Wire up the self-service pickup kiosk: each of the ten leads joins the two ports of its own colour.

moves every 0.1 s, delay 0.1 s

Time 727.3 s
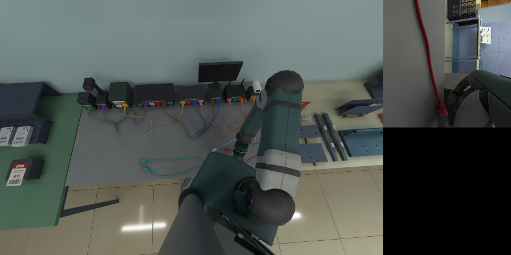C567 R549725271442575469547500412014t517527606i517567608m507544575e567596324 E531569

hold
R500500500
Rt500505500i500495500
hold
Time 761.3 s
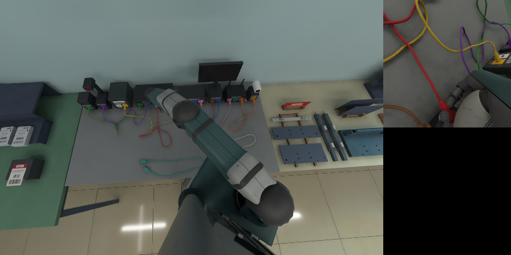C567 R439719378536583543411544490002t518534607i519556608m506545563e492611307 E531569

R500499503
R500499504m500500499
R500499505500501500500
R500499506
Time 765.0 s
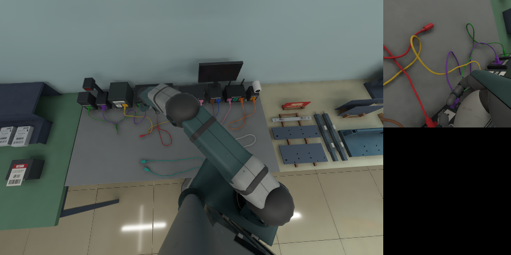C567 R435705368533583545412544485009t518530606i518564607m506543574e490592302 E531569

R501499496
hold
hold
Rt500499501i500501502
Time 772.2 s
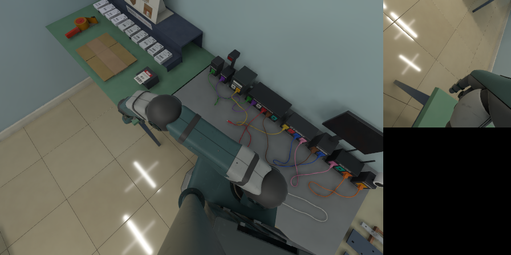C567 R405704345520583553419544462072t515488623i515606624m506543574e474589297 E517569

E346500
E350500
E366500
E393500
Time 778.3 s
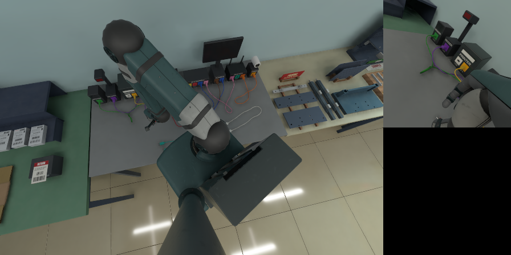C567 R435706346484598488442500581014t515527625i516567625m506543574e455566335 E462569

R521514528497518506500
R514515519499512504500
R507514510500506502500
R504512504
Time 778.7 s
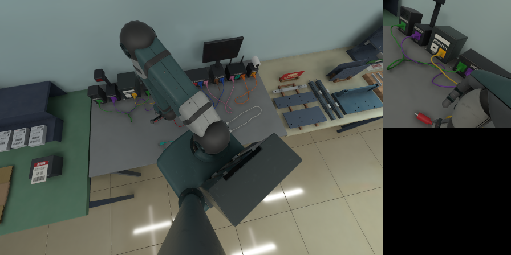C567 R441712356474596490462500593014t515527625i516567625m506543574e459574346 E462569

R501507501
hold
hold
hold
R498502498500499500500
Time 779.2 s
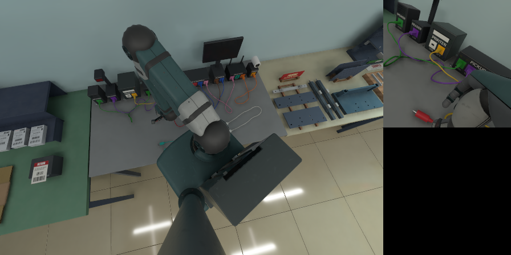C567 R442714356474596490463500593014t515527625i516567625m506543574e459578348 E462569

R494505497500498500500
R491508496500497500500
R491508495500497500500
R491510496500497500500
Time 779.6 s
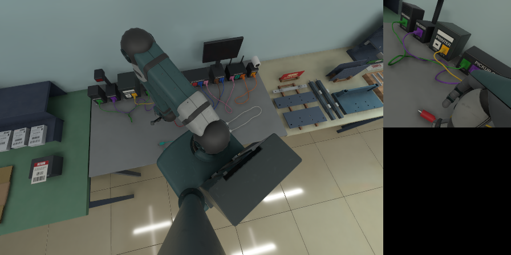C567 R439717355474596489460500592014t515527625i516567625m506543574e457580347 E462569

R492512496500497500500
R495512497
R498510499
R500508500
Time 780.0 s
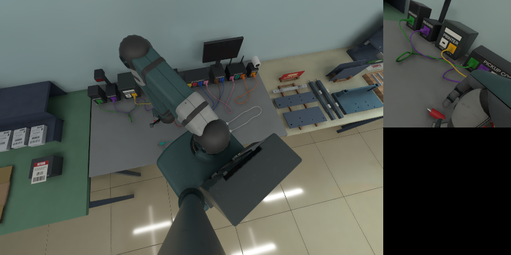C567 R437721354475596489457500590014t515527625i516567625m506543574e454584347 E462569

R500507500
R500505500
hold
Rt500507499i500496500
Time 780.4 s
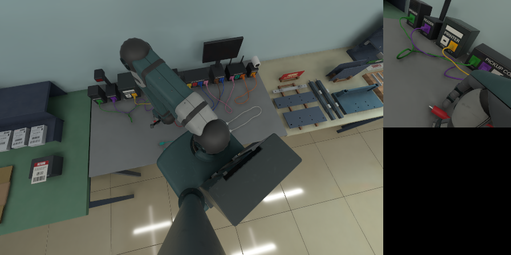C567 R436723354475596488457500590013t515527625i516567625m506543574e453587347 E462569

hold
R500502501500500500500
Rt500505500i500496500
Ri500496500
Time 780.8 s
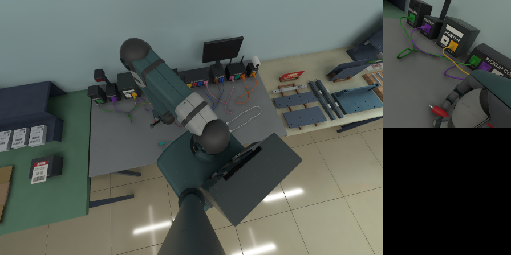C567 R437723354475596488457500590007t516531624i516563625m506543574e453587347 E462569

Rt499504500i500496500
Rt499506499i500496500
Rt499506499i500496500
Rt499506499i500495500
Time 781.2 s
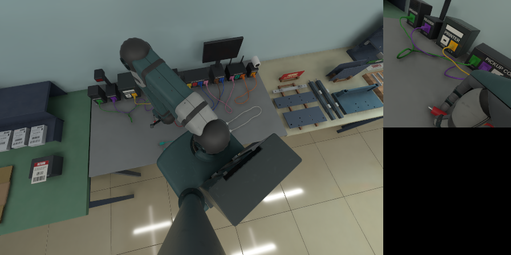C567 R437723354475596488457500590003t516533625i516558625m506543574e453587347 E462569

Rt499503499i500498499
Rt500508497i501493497m500500498
Rt500513496i502489496m500500497
Rt500514495i502488495m500500497
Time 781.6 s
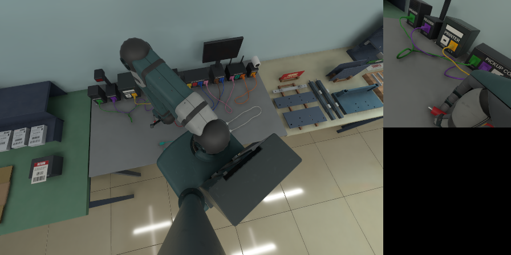C567 R437723354475596488457500590001t516534624i516557625m507544573e453587347 E462569

Rm500500497
Rm500500497
Ri502489496m500500497
Rm500500497
R500499500
R500497499m500500497
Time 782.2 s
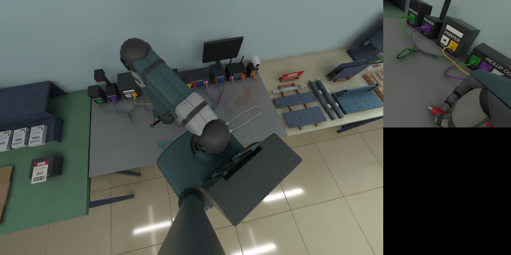C567 R437723354475596488457500590000t516535624i516556625m507544568e453587347 E462569

R500493497t501511497i502490497m500500497
R501491495500499500500t501506498i501494498m500500497
R501489493t501505499i500495498m500501498
R501488492500498500500
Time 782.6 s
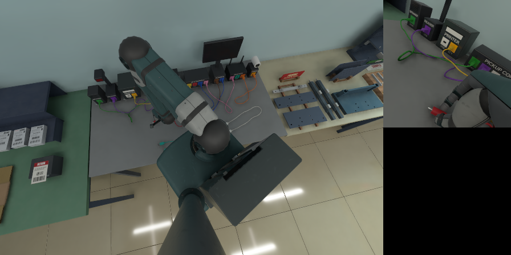C567 R437721353475596488457500590000t515536624i517557625m507544565e453585346 E462569

R500486491500498500500m500500501
R501486491500498500500t500504499
R501488493t500504499i501497500m499500500
Rt499501501i500501502m499499510
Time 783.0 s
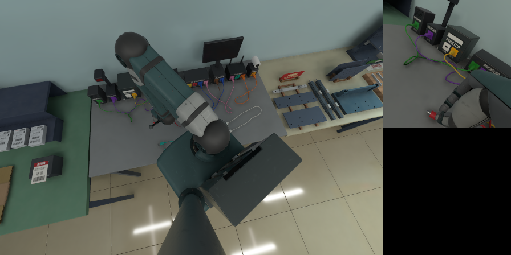C567 R437716349475596488455500589000t516540623i517553624m507544565e454580344 E462569

hold
Rt499502501i500498501
Rt500501500
R502499503500500498500t500499500i500499500
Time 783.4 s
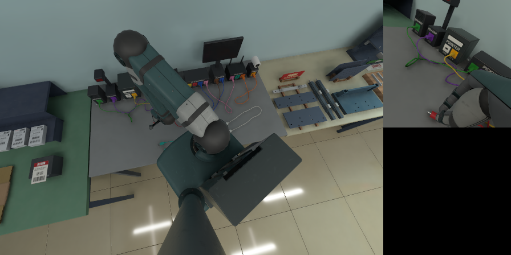C567 R437714348475596487454500589000t515540624i517554626m506543574e454578343 E462569

R505499509499500496500t500494500i499505500
R508500514498501494500t500490500i498514501
R509500516498501494500t500489500i498516501
R507499512498501495500
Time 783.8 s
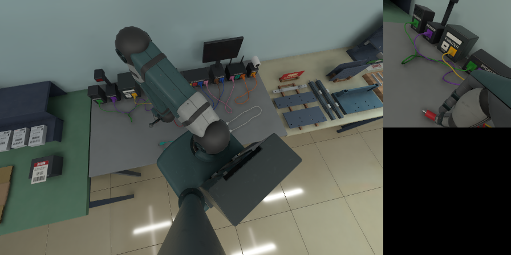C567 R439714351479597487455502589000t515537625i517553626m506543575e456576344 E462569

R504499506
Ri500501498
hold
hold
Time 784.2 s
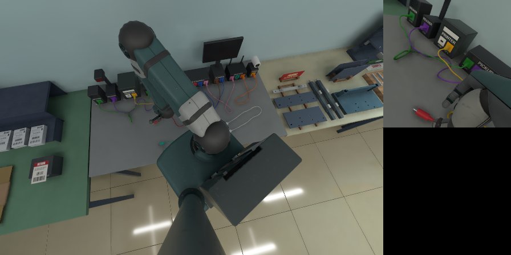C567 R441714354484598485456507589013t515528624i515567626m506543575e459574345 E462569

hold
R498503499500499500500
R494506497500498500500
R491508495500497500500
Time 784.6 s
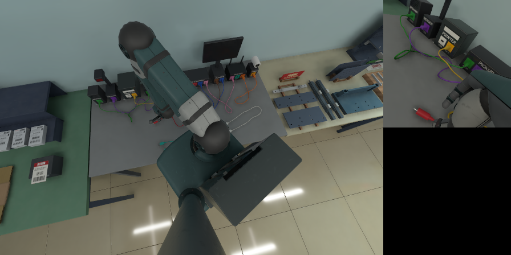C567 R441715354484598485455507589012t515527625i515566625m506543575e459574345 E462569

R490508495500497500500
R491510495500497500500
R493512496500497500500
R495512497
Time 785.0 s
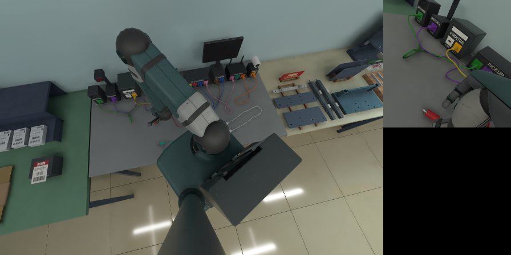C567 R437718352485598484451507587012t515527625i515566625m506543575e455578344 E462569

R498511498
R499509500
R500507500
hold
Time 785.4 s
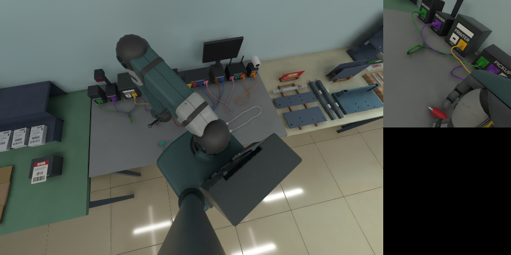C567 R436723352485598484450507587012t515527625i515566625m506543575e453582345 E462569

hold
Rt500505500i500496500
hold
Rt500503500i500499500
Rt500506498i500494498m500500498
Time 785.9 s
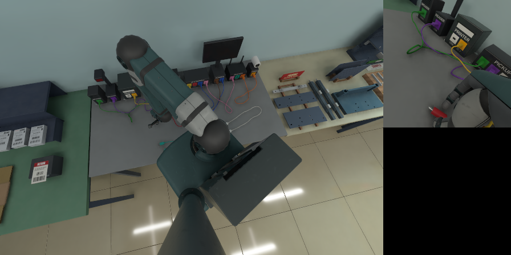C567 R436723352485598484450506587008t515531625i515564625m506543575e453583345 E462569

R501502499t501510497i501490497m501500497
R500503500t501511497i502489497m501500497
R500503500t501506499i501495499m500500497
Rt501507498i501494499m500500497
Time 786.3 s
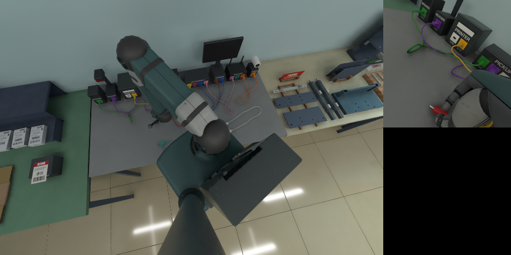C567 R436724352485598484450507587000t516536623i516558624m507543572e453584345 E462569

Ri501494498m500500497
Rt500509497i501493498m500500497
Rm500500497
hold
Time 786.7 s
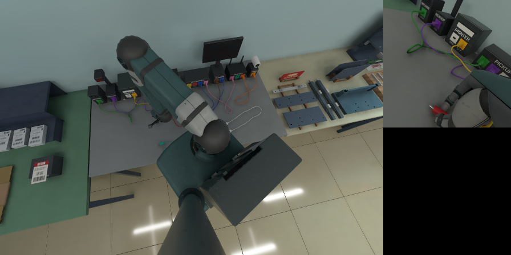C567 R436724352485598484450506587000t516536623i516558624m507544568e453584345 E462569

Rm500500497
hold
hold
R500504500496502498500m500501498
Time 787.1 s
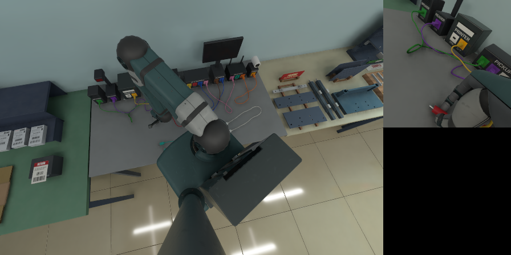C567 R436723352485598484450506587000t516536623i516558624m507544565e453584345 E462569

R499505501493503496500
R500505500494503497500
hold
R501503498499500499500
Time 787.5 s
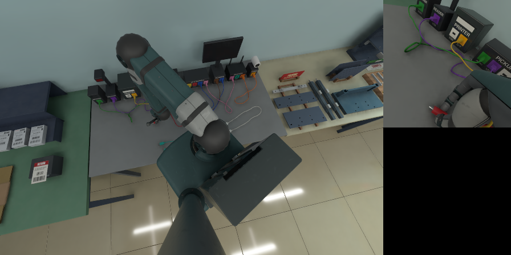C567 R436724352487597479454513588000t515535623i517557624m507545563e453582345 E462569

R501501498
R501498498
R501495498
R500492497
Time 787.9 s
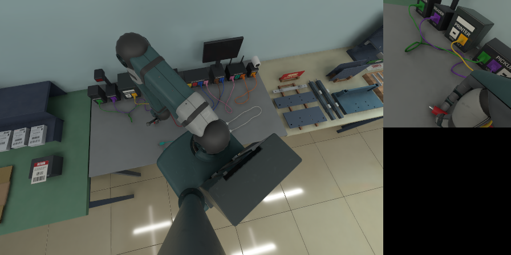C567 R436723352488597478454514588000t515536623i516558624m507545563e454581345 E462569

R500489495500499500500
R500488495
R501487494500499500500
R501487494500499500500
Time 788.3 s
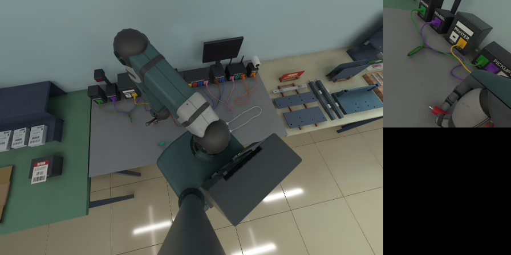C567 R436719350488597478453514587000t515536623i516558624m507545563e454577343 E462569

R501487494t502509498i501492498
R500492496500499500500
R500497498
Rt500505498i501495498
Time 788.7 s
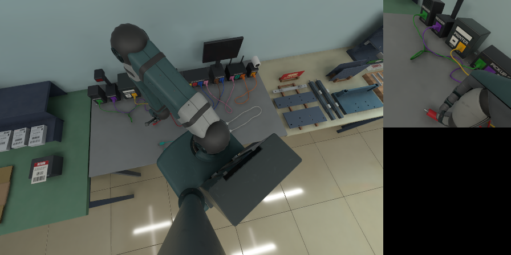C567 R437714348488597478452514586000t516542622i517553623m507545563e455572341 E462569

Rt499498502i499502502m499499511
hold
Rt499499502i499500502m500500509
Rt500503500i501496500
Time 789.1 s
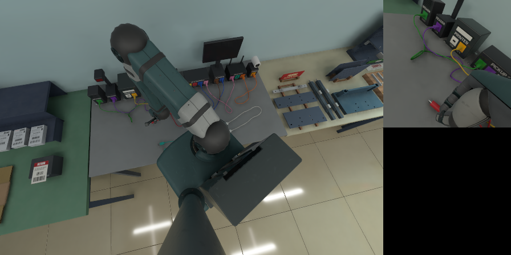C567 R437714348489597478452514586000t515540624i516555626m506543573e455572341 E462569

Rt500502500
Rt499491502i499511502
Rt500475504i498529503
Rt500461501i498542500
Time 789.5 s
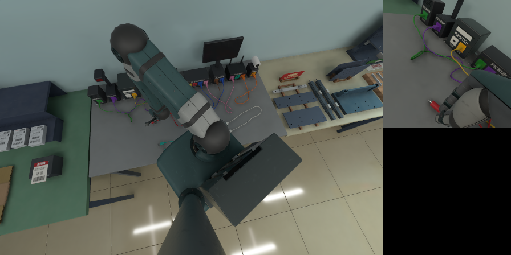C567 R437714348489597478452514586001t515536626i516560627m506544574e455572341 E462569

Rt501457497i500539496
hold
Rt500483496
Ri500505498
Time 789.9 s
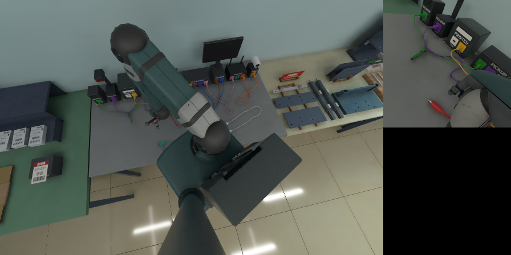C567 R437714348489597478452514586066t516492624i515602625m506544574e455572341 E462569

hold
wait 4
Rt500503501i500499500
R500499501500501501500t500516501i500489500
R501499503501502502500t500517500
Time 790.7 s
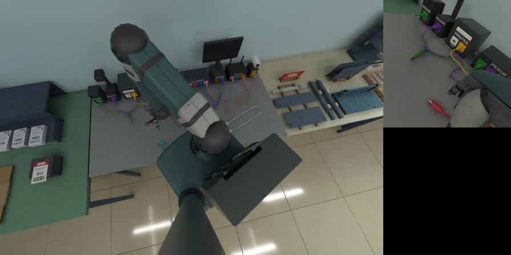C567 R437714348489597478452514586069t515488623i515600626m506544574e455572340 E462569

R502499504501503503500t500513497i500493498
R503499505502504504500t500510491i500491487
R503498506502505505500t501512484i501489482
R503498506502506505500t501510486i501490485
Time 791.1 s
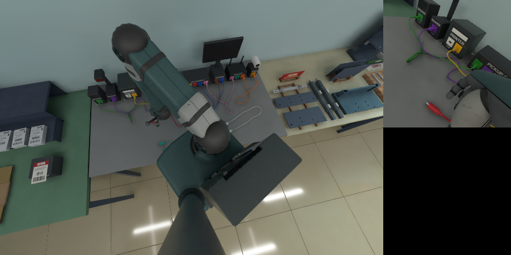C567 R437714349484597480455511588043t515507621i515586622m506544574e456573342 E462569

R502499504501504504500t501511491i501491493
Rt501510497i501490499
R502499502501502502500t500505499i500495500
R503498504501503503500i501495500
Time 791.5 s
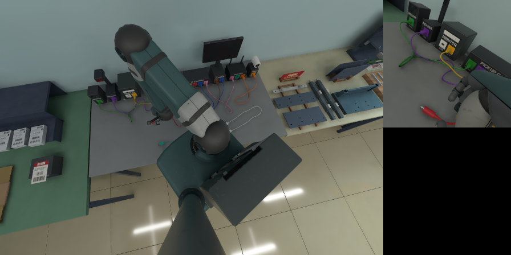C567 R437713351478596483459507591022t517521607i517572608m506544574e456574343 E462569

R503498505502504504500
R502499505502504505500
Rt501503500i500499500
R501500502t501504500
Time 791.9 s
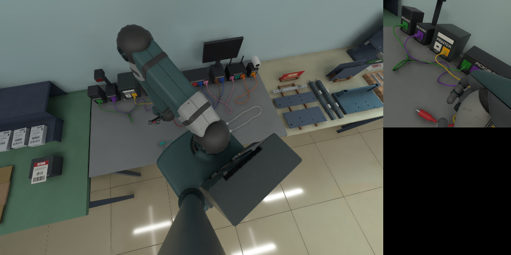C567 R438713353472595486463502593018t517523606i518567608m506544574e457576345 E462569

R501501502500502501500t500501500
R501504503501502503500t500501499i500497499m500500499
R501508503501502502500t500501500i499500500m499500500
R501512502t500502499i500498499
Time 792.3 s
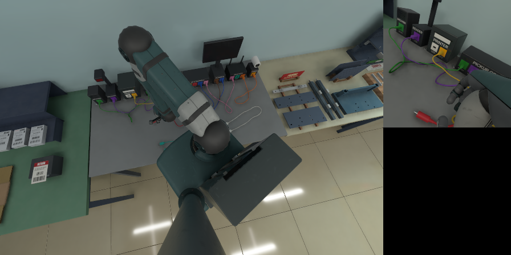C567 R438713354469594488466501594015t517526606i517566607m506544574e457578346 E462569

R501512500t500501500i500501500m500500501
R501511500
R500506500
R500503500500500501500
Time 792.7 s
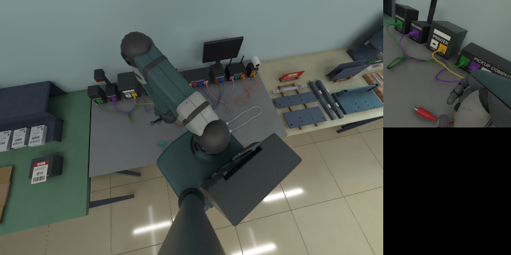C567 R439718354468594488466500594013t517527606i518566607m506544574e456583348 E462569

hold
hold
R497502499500499500500
R494505498500498500500
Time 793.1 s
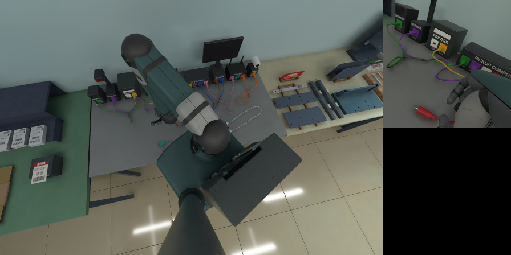C567 R439719354468594489467500594013t517527606i518566607m506544575e455584348 E462569

R491507496500497500500
R490509496500497500500
R491511496500497500500
R491512497
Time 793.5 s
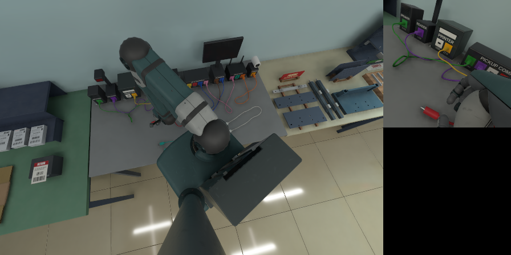C567 R436721353468594488464500593013t517527606i518566607m506544575e453587347 E462569

R494512498500499500500
R498511499
R500509499
R500507500500500500500
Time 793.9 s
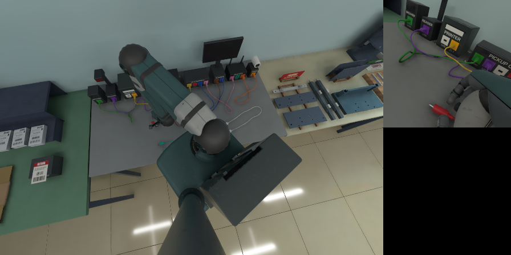C567 R433726352468594487462500592013t517527606i518566607m506544575e451592346 E462569

R500504500
hold
Rt500504501i500496501
R500501500
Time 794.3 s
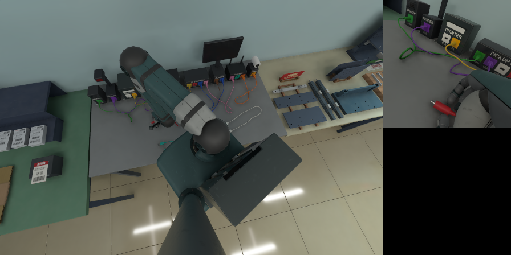C567 R433728352468594487461500592013t517528606i518566607m506544575e450594347 E462569

Ri500495500
Rt500503500i501495500
Ri501495500
Rt500502500i501495500
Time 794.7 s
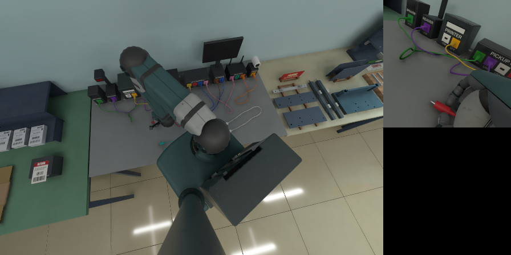C567 R433728352468594487461500592007t518531606i518561608m506544575e450593347 E462569

Rt500503500i501495500
Rt500503500i500495500
Rt500501499i500499499m500500499
Rt500504498i500496497m500500497
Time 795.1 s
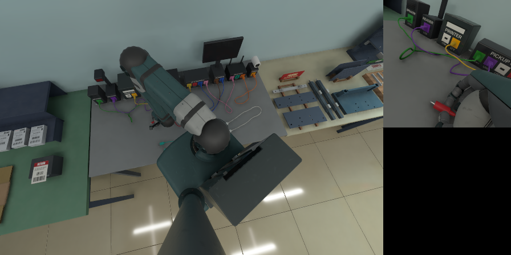C567 R433728352468594487461500592002t518533606i519557608m506544575e450593347 E462569

Rt501508496i502493495
Rt501508496i502492496m500500497
Rt501509496i502491496m500500497
Rt500506498i500493498m500500497
